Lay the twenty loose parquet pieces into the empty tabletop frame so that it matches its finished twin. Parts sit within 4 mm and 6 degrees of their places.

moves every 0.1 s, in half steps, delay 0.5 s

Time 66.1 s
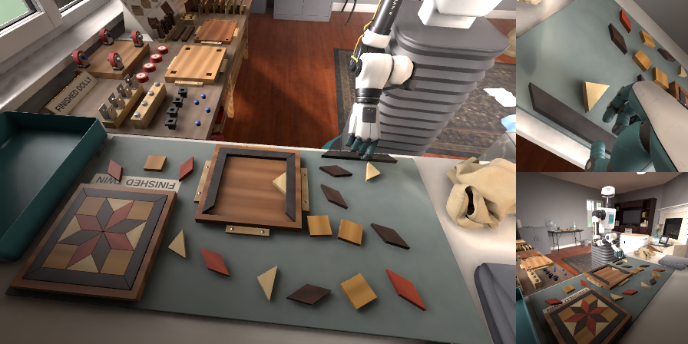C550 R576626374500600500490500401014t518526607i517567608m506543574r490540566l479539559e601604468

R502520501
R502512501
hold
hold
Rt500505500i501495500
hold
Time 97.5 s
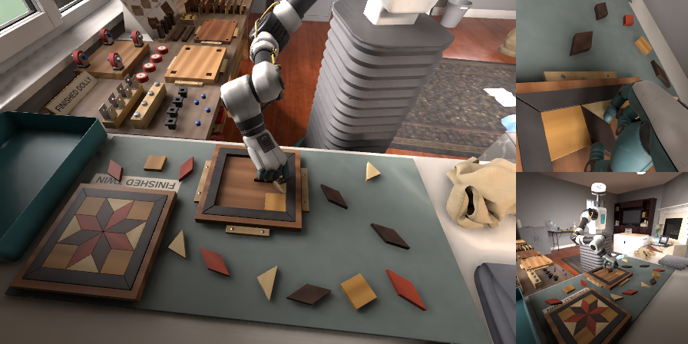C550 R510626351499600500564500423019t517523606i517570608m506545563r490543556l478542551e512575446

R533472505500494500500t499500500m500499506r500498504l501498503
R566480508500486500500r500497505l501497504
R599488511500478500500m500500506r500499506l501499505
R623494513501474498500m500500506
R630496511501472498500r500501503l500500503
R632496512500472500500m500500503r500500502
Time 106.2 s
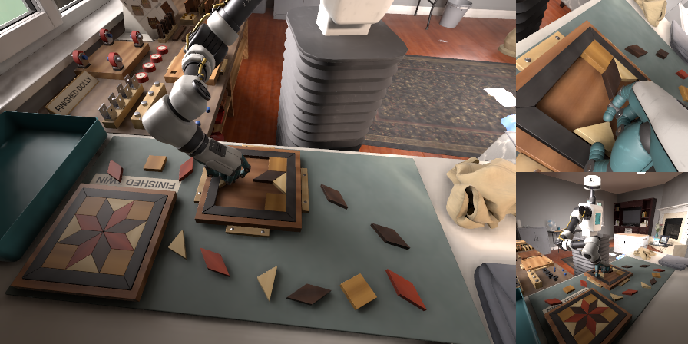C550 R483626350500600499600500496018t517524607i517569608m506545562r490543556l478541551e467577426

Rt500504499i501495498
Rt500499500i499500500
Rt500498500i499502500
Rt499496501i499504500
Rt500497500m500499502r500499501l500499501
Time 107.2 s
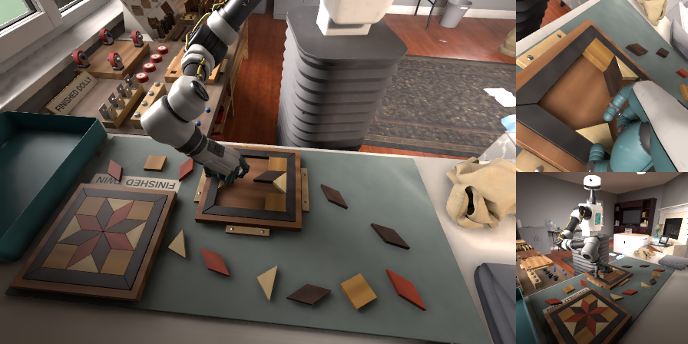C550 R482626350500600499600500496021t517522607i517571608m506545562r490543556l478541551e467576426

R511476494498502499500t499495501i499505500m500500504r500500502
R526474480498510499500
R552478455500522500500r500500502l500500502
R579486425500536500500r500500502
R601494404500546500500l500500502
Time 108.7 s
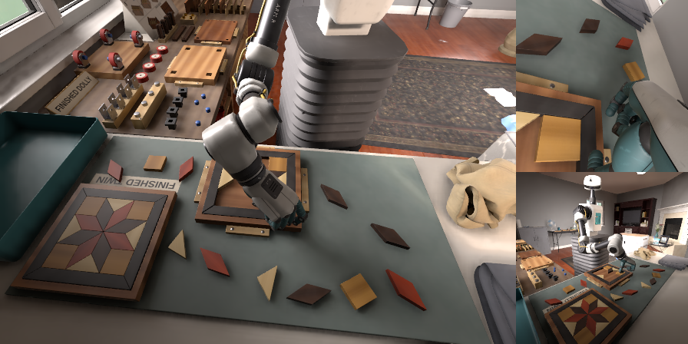C550 R517622315500600500582500443030t516516607i516578608m506544574r491540566l479539559e509589401

R574520432499534502500
R548526457497522501500
R521518481
hold
hold
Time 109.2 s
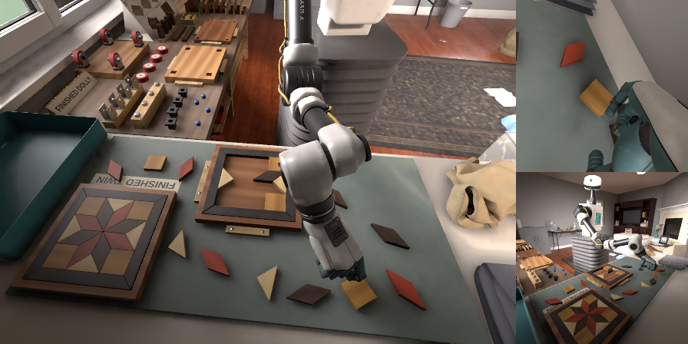C550 R543621290500600500553500415030t516516607i516578608m506544574r491540566l479539559e536578386

hold
R501498503
hold
R501498503
hold
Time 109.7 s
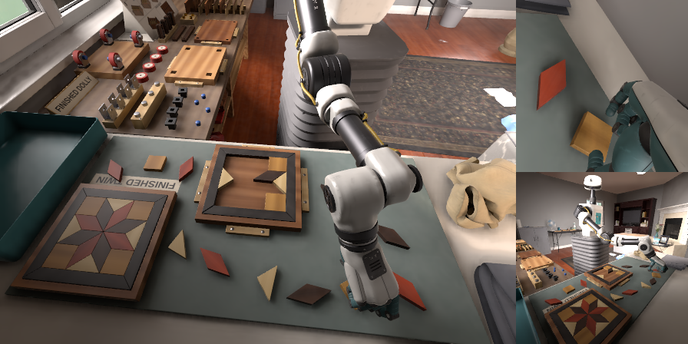C550 R551625282500600500541500409030t516516607i516578608m506544574r491540566l479539559e540573382

hold
R501508503
R500518504500502500500
R500524504
R501520503
hold
R502502501
hold
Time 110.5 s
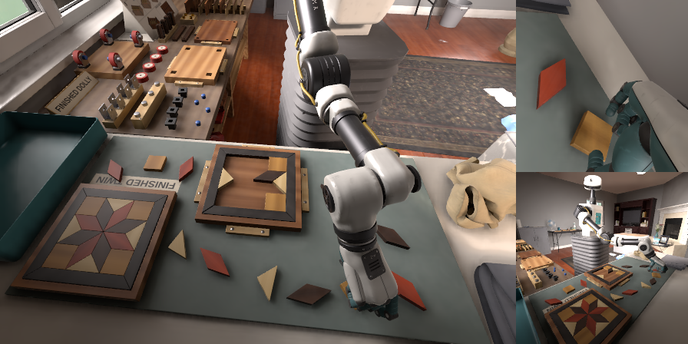C550 R551626282500600499541500409030t516516607i516578608m506544574r491540566l479539559e540573383

R501498503t500499500i501496499
hold
Rt500502500i500499500
Rt500508499i500496499m500500498r499500497l500500498
Rt501513498i501491498m500500497
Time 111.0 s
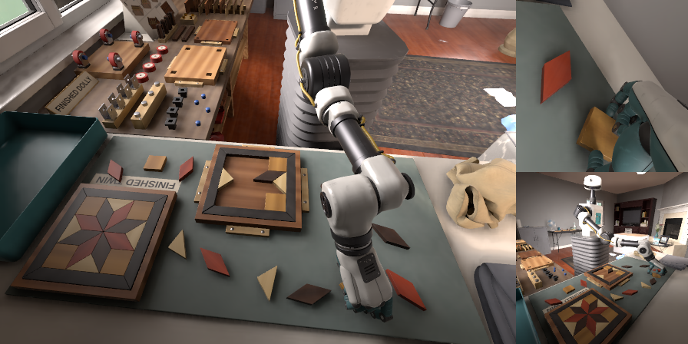C550 R551631282500600500541500409030t516515607i516578608m506544574r491540566l479539559e540573382

Rt501514498i502489497m500500497r500500497l501500497
Rt501514496i502486496m500500497r500500497
Rm500500497r500500497l501501498
Rm500500497r500500497l501500498
Rm500500497r500500497l500500498
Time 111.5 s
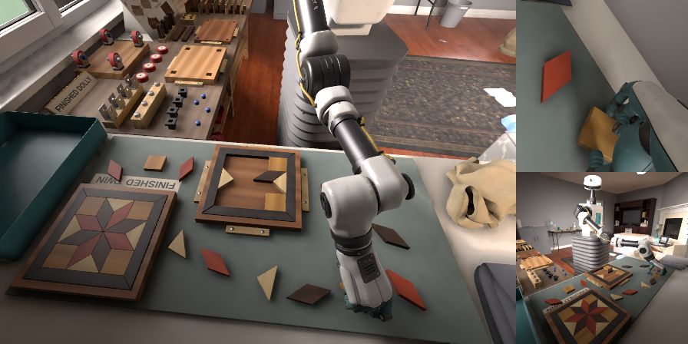C550 R551631282500600500541500409028t516517607i516576608m506544573r490540565l479539558e540573382

hold
R501494503m500500497r500501497l500500498
R501480503
R498462504i502486495m500500497r500501498l500501498
R492442514500496500500
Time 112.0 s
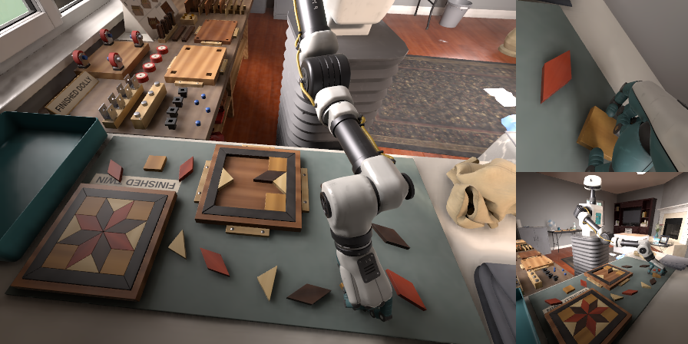C550 R551631282500600500541500409027t516518607i516577608m506544568r490540561l479540555e540573382

R478438532500490500500
R453454560500478500500m500501499r499501499l500501499
R430478588502468501500
R416494606502460501500
R414498611500458500500r500502499
R412498615500458500500
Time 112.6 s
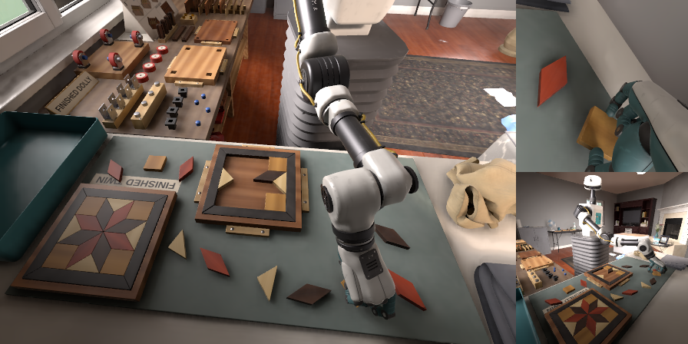C550 R550624283500600500542500409027t516518607i516577608m506544564r490541557l478540552e539576385

R413498613502458501500
R411498614503458499500
R411498612503458499500
R411498612503458499500
R411496612501458498500
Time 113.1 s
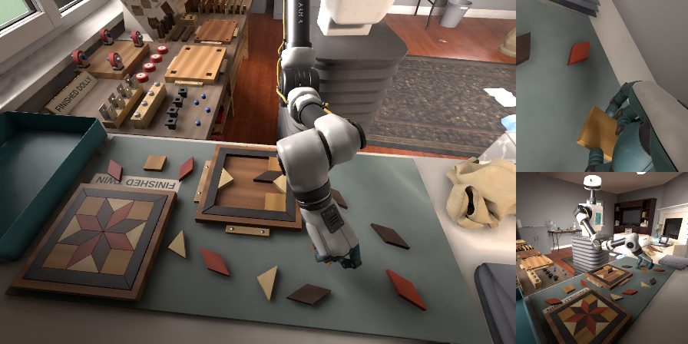C550 R533620305500600499565500424028t516518607i516577608m506545563r490543556l478541551e521591400

R411496612501458498500
R411498612501458498500
R411498612502458501500
R413498609503460499500
R427508591501468498500
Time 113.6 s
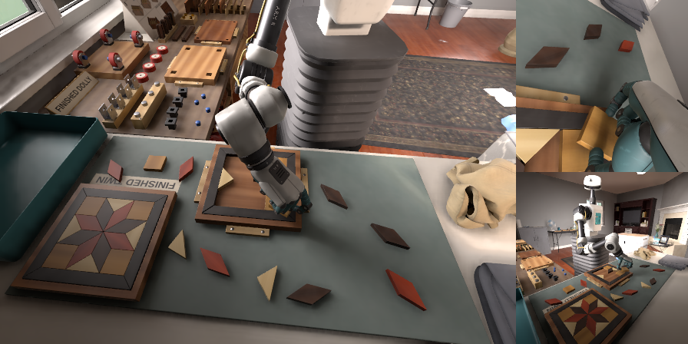C550 R514620329499600499585500447028t516518607i516577608m506545563r490543556l478541551e496593416

R445516568501476498500
R468516539500486500500
hold
hold
hold
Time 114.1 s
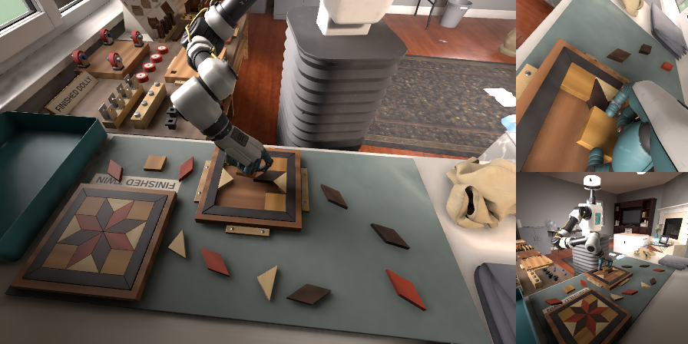C550 R491620358499600500598501481028t516518607i516577608m506545563r490543556l478541551e456565439

R498502499503500499500
R499506497505500498500
R499510497504500500500
R500510500
R500506504
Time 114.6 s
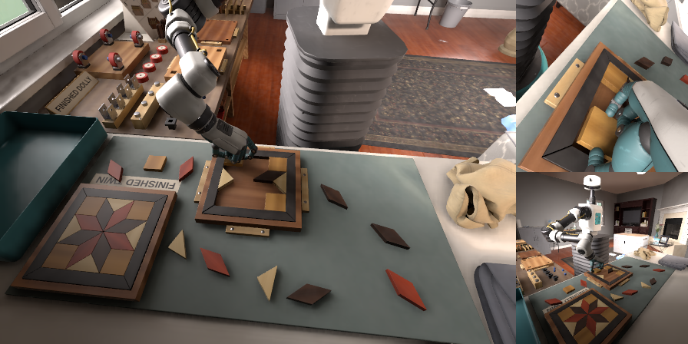C550 R486623364500600499599500490028t516518607i516577608m506545563r490543556l478541551e452559441

R500502506
R498498506
hold
hold
hold
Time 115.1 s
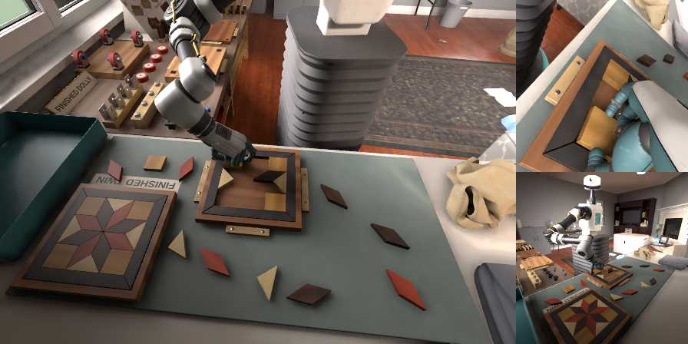C550 R485625364500600502599500490028t516518607i516577608m506545563r490543556l478541551e455564440

Rt500507498i501492498
Rt500499500i500499500
Rt500498500i500502500
hold
R502492501t499499501
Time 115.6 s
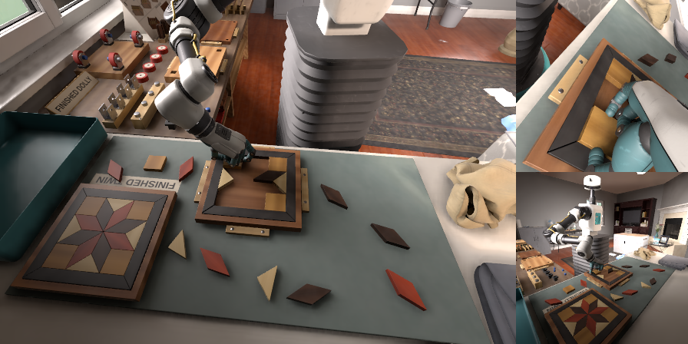C550 R485626364500600502599500490027t516518607i516577608m506545563r490543556l478541551e454563441

R504484502t500499501
R494476500t500503499i500498500m500499511r500497510l501498509
R477474499500496500500t501507498i501494499m500499510r500497509l501498507
R448480495500490500500t500512497i501490498m500499505r500499505l501499504
R417488491498484499500t500502500i500496500m500500503r500500503l500500502
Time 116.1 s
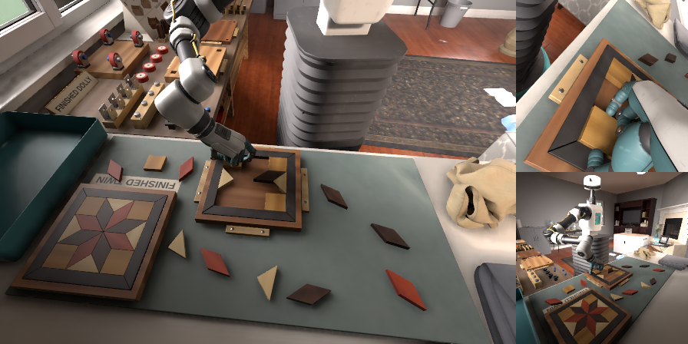C550 R485626365500600502599500490030t516517607i516580608m506545563r490543556l478541551e454563441

R395494486498480499500t500501499i500497499m500500501r500500501l500500501
R386496487497478501500t500496501i500502501m500500503r500499502l500500502
R398502490497480501500
R418514494497484501500m500500501r500500501
R450518496500488500500
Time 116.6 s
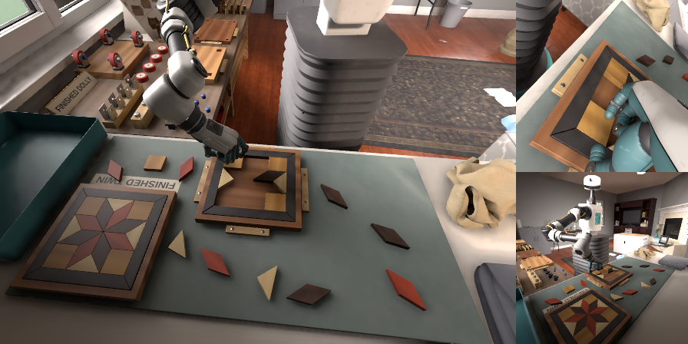C550 R476622364500600502600500495017t516525606i517571607m506543572r490541564l479539558e451557438

hold
R496500500
hold
R501496503499500502500
R503500503
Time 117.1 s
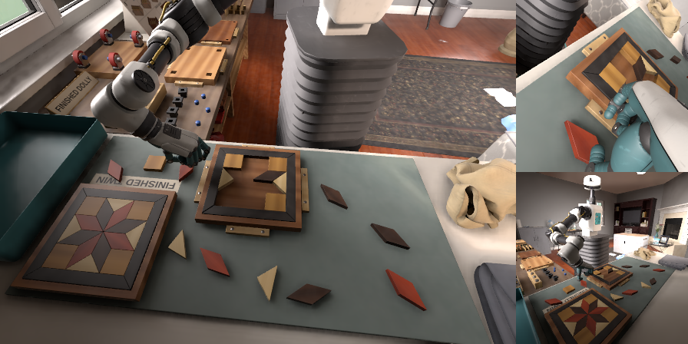C550 R455624361501600499600499509022t516521606i517573608m506543574r490540566l479539559e455562430

R502510501
R502522501501498503500
R502526501
R501522503
R501512503
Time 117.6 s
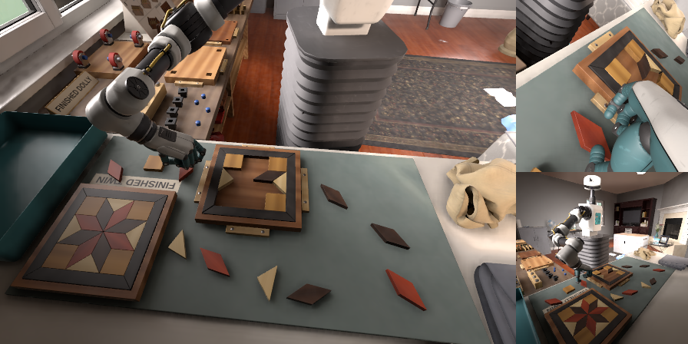C550 R453625361500600500599500511022t516521607i517573608m506543574r490540566l479539560e457564427

hold
hold
Rt501505500i500495500
hold
Ri501495500
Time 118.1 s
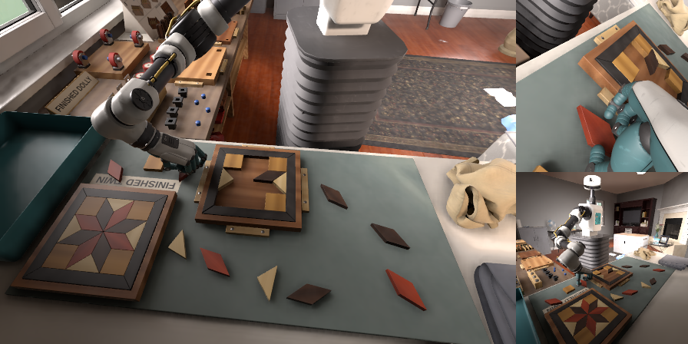C550 R453630361499600500599501512022t516521607i517573608m506543574r490540566l479539560e460568426

Rt500499499i500499499
Rt500502498i501496498m500500498r500500499l500500499
Rt500505498i501494497m500500497r500500497l501500497
Rt500507498i501493498m500500497
Rt501508498i501492498m500500497r500500497
Rm500500497r500500497l501500498
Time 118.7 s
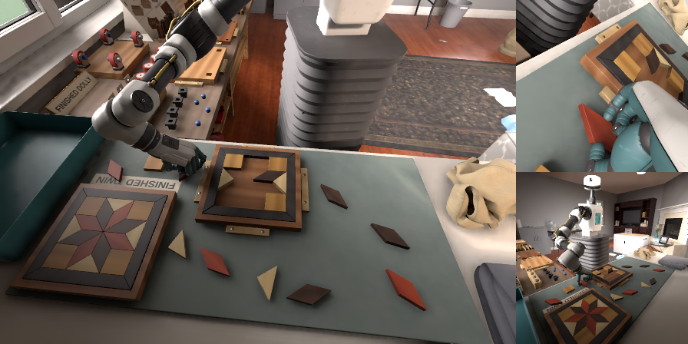C550 R453630361499600500599501512017t517524607i517570608m506543574r490540566l479539560e460568425

Rm500500497l500500498
Ri501492497m500500497r500500497l500500498
Rm500500497r500500497l500500498
R501488503
R501472503m500500497r500501497l500501498
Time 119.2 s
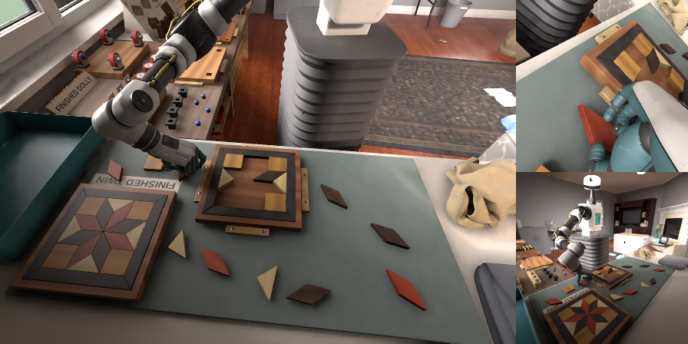C550 R453630361499600500599501512018t517524607i517569608m506543570r490540563l479539557e460568426

R509452493500508500500
R521440481500518500500
R541446459498538499500m500501498r499501499l500501499
R562468439498558499500
R579488431498572499500
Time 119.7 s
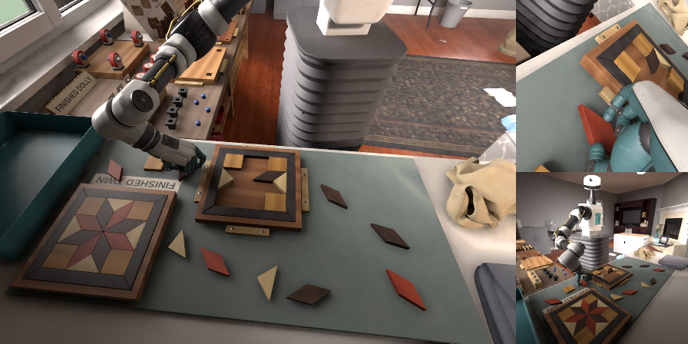C550 R453630361499600500599501512018t517524607i517569608m506543566r490540559l479540554e460568426

R584496435498574499500r500502499l500501499
R582496445498572499500
R577496456498570499500
R575498466498568499500
R571498476498564499500
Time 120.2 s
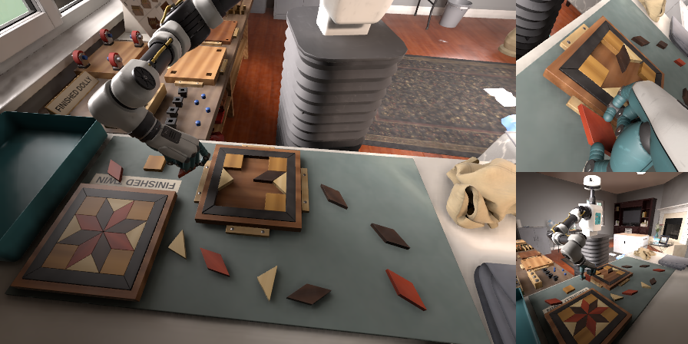C550 R461620352499600500599501484018t517524607i517569608m506544563r490541557l478541552e456564429

R572498483498564499500
R576498489498566499500
R578498496500568500500
R576496504500568500500
R573496511499566502500
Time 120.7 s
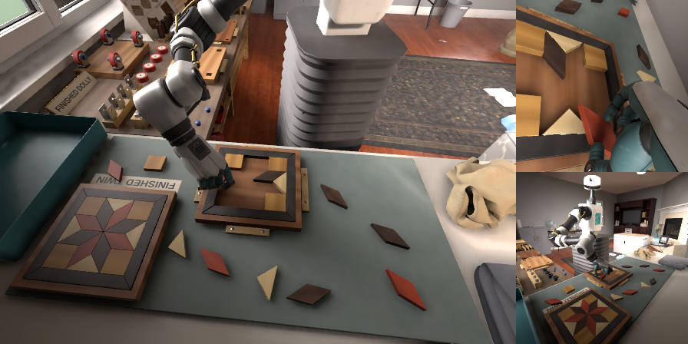C550 R477620341499600501577501437018t517524607i517569608m506545563r490543556l478542551e459569434

R572496520499566502500
R564504523499558502500
R553514523500548500500
R537518516502530501500
R518512510502514501500
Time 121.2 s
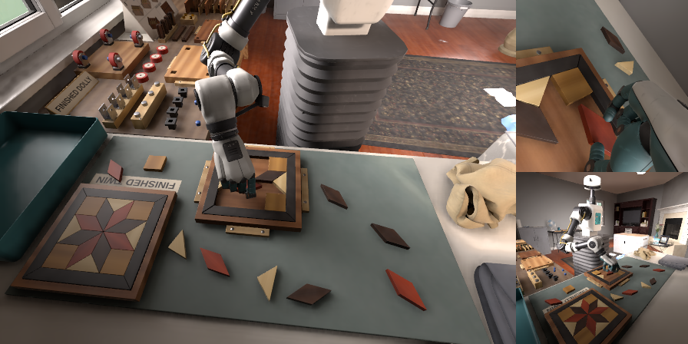C550 R495620338501600500534500406018t517524607i517569608m506545563r490543556l478542551e477589438

R506504502501504503500
hold
hold
R500498500500498500500
R501504498499498497500
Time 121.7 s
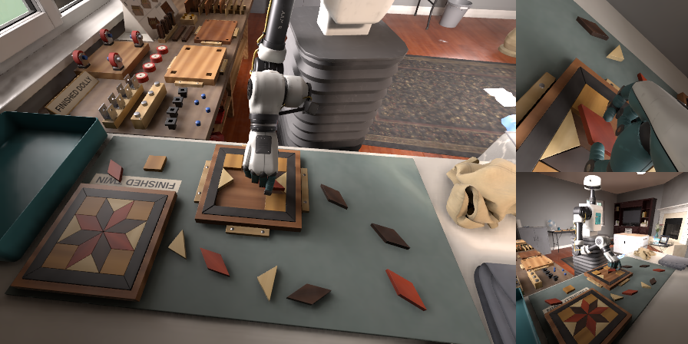C550 R509622342501600499491500400018t517524607i517569608m506545563r490543556l478542551e512604441

R500510500t499509497m500501500
R502514501
R504510502
R504504500
R504498500500498500500
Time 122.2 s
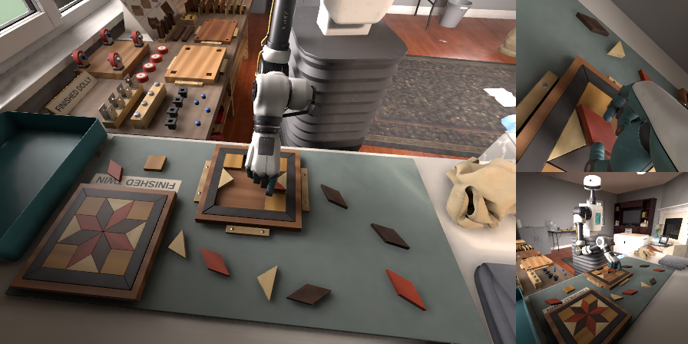C550 R509623342500600500490500401018t517524607i517569608m506545563r490543556l478542551e514604441

hold
hold
hold
hold
hold
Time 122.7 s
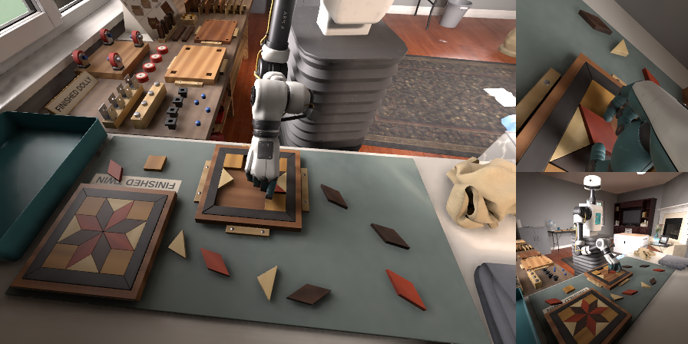C550 R509626342501600500490500400018t516524607i517569608m506545563r490543556l478542551e514604442

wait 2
Rt501504499i501496499
Rt501500500i500499500
Rt500498500i500502500
Rt499496501i499504500
Rt499497500m500500501r500499501l500500501
Rm500499505r500498504l501498503
